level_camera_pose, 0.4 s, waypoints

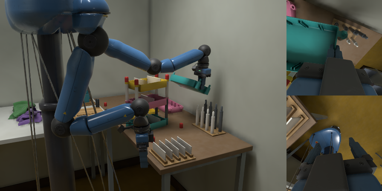R 0 539 965, 7 100 0, -1 0 -100, 94. L 356 374 1540, -2 100 5, 55 6 -83, 7. Base. Camera 636, 0 27 96, 100 1 0
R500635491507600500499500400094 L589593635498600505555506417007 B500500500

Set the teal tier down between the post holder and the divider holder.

L593601599506599515556509418000
